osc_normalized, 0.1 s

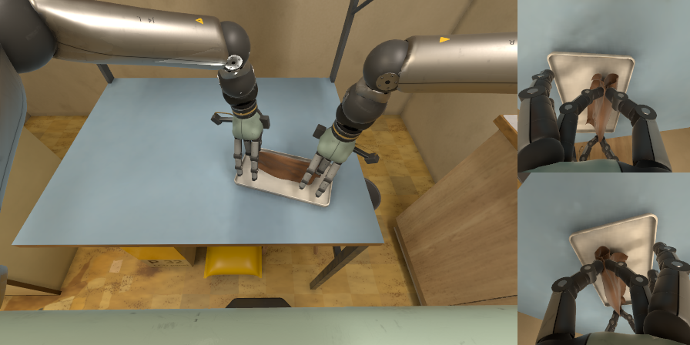R 503 -174 61, 10 11 -99, -89 46 -3, 0, tips 0 -9 144, 23 77 145, 0 7 147, -23 78 145. L 559 2 63, 0 -16 -99, 95 -31 5, 0, tips 0 11 144, 23 -78 145, 0 -6 147, -23 -86 142. Base. Camera 128 -2 574, 57 -1 -82, -1 -100 0

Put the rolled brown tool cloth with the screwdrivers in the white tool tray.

[-0.018, 0.006, 0.019, 0.000, 0.000, 0.000, 1.00, 0.000, 0.000, 0.000, 0.000, 0.000, 0.000, 0.000, 0.000, 0.000, 0.000, 0.000, 0.000, -0.025, 0.006, 0.012, 0.000, 0.014, 0.000, 1.00, 0.000, 0.000, 0.000, 0.000, 0.000, 0.000, 0.000, 0.000, 0.000, 0.000, 0.000, 0.000, 0.000, 0.000, 0.000]
